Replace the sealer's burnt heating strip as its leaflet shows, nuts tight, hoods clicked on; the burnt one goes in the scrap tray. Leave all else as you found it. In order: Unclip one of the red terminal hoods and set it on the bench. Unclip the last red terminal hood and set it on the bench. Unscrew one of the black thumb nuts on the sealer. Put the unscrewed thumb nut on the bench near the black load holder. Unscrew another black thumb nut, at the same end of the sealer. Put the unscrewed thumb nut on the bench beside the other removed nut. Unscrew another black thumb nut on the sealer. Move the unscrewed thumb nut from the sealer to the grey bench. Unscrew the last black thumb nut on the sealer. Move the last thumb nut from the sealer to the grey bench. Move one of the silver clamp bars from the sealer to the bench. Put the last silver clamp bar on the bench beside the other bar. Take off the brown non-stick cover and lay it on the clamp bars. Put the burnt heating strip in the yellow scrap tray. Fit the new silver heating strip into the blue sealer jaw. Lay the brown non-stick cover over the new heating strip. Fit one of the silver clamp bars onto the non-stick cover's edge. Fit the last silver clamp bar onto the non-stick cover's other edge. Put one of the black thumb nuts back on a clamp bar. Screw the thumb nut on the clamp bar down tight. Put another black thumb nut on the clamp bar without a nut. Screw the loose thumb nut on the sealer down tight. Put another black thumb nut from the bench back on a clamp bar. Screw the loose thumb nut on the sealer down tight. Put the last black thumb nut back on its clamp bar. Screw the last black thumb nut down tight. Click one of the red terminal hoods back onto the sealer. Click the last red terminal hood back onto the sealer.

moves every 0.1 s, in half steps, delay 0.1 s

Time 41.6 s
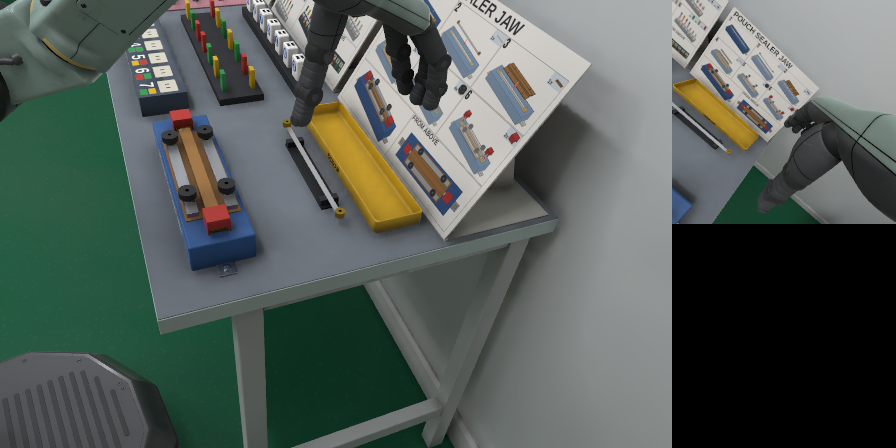C543 R510573381500600500586500552115t519487648i527625649m505626650r484626645e417565373

hold
B496500500
B485500500
B472500500
B461500500
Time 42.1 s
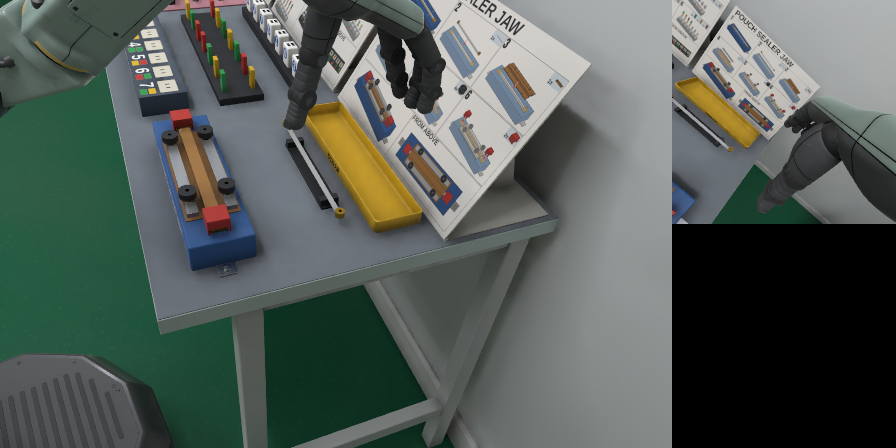C543 R507573379499600500586501552115t519487648i527625649m505626650r484626645e415565371

B454500500
B450500500
B452500500
B458500499
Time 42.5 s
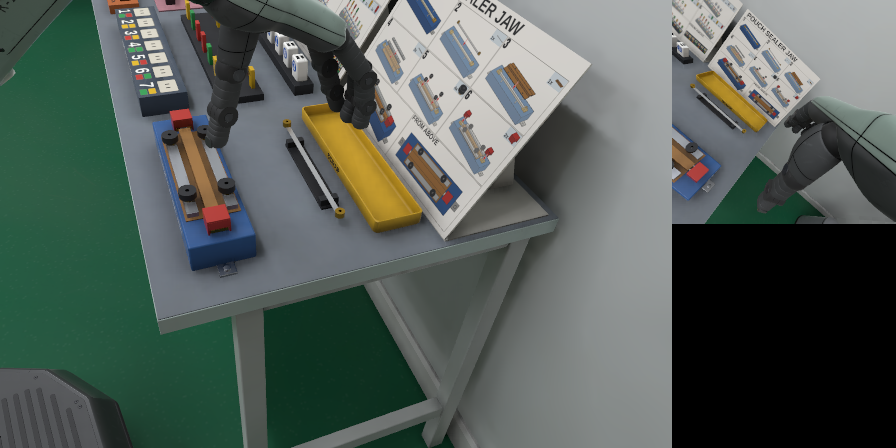C543 R488572368500600500586500552115t519487648i527625649m505626650r484626645e398565361

B467500499
B479500500
hold
hold
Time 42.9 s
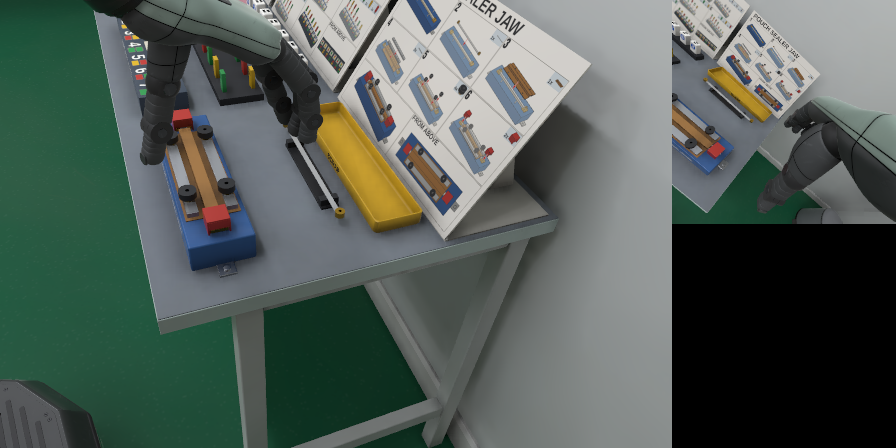C543 R477572361500600500586499552115t519487648i527625649m505626650r484626645e385565353

hold
hold
hold
hold
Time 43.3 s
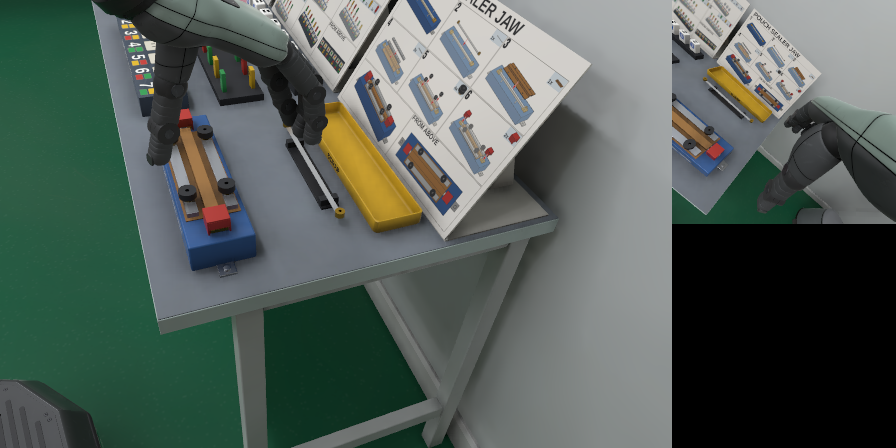C543 R478573362500600500586500552115t519487648i527625649m505626650r484626645e385565353

hold
hold
hold
Ri501500500r500496501
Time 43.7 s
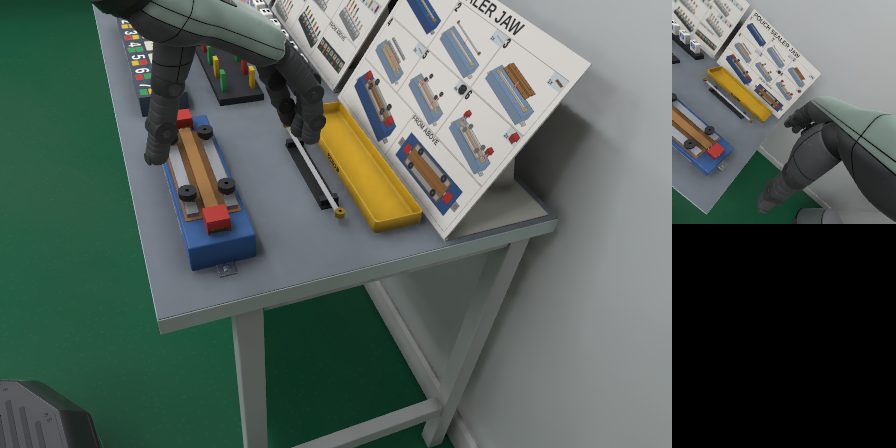C543 R478573362500600500586500552115t519487648i527625649m505626650r484626645e385565353

Ri502500500m501500500r500473498
Ri503500500m502500500r501432476
Rm503500500r502430446
Rr503455439
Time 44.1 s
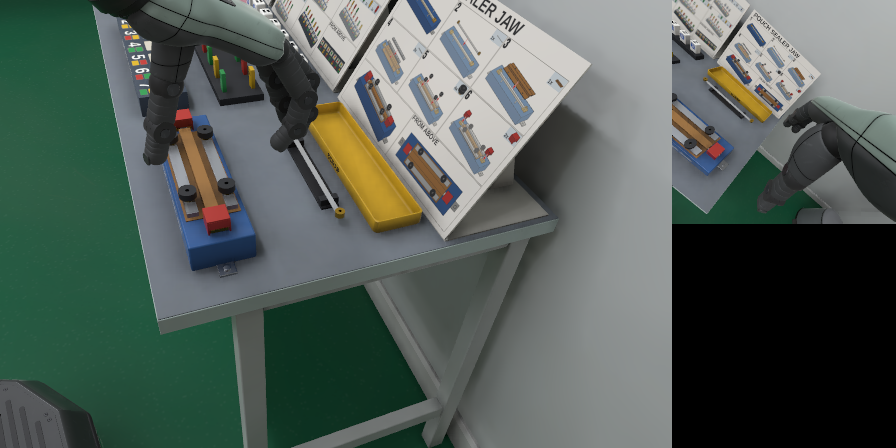C543 R478572361500600500586500552115t519487648i530625649m507626650r483575635e385565353

Rr502487458
hold
Rr500500495
Rt500502501i500495501m500498500
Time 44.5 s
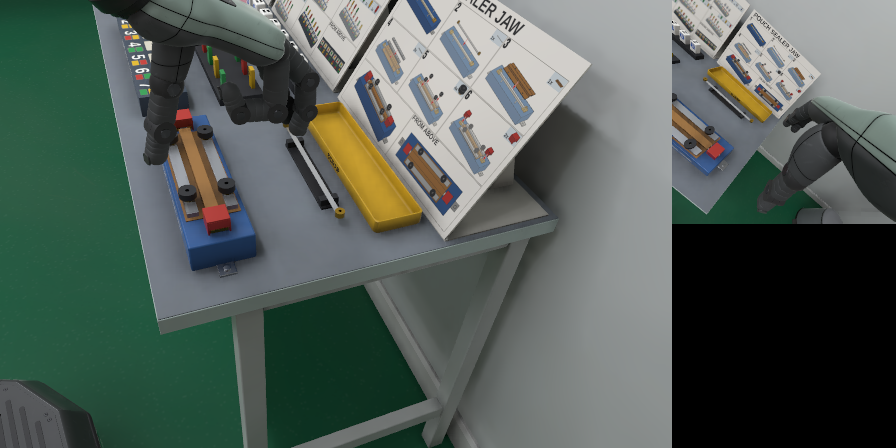C543 R478572361500600500586500552115t519487647i530625649m508626650r486548581e385565353

R499504503t500506501i500492501m500494500
R497508507500502500500t500509501i500489500m500491500
R494512509t500511501i500490500m500489500
R492516510500502500500t500509501i500490500m500489500
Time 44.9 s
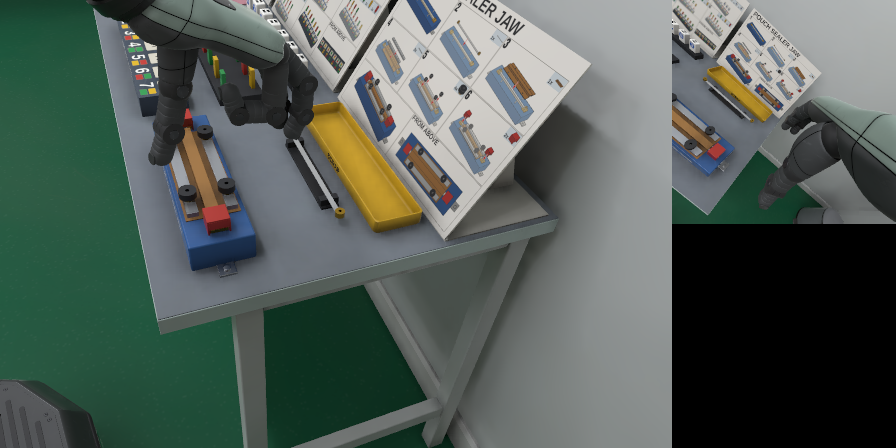C543 R477574362500600500586500551104t519493648i530614650m508618650r486548580e384565354

R493520512500502500500t500506500i500490500m500489500
R493520514500504500500t500504499i500489500m500489500
R491522515500504500500t500502498i500489500m500489500
R489524517500504500500t500506499i501489500m500489500
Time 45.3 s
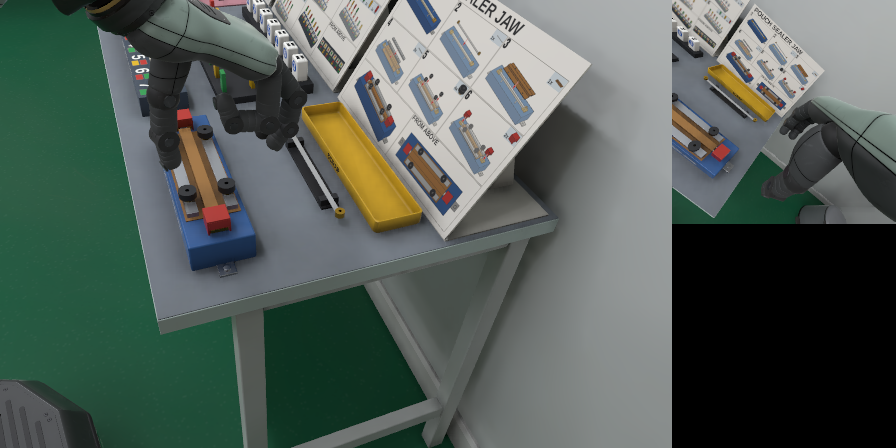C543 R476578365500600500587500549082t520502649i530601650m508604650r486548580e381567355

R490526518t500508500i500489500m500489500
R490526518500504500500t500510500i500495500m500489500
R491526515t500511500i500495500m500495500
R491524515499504498500t500511500m500495500
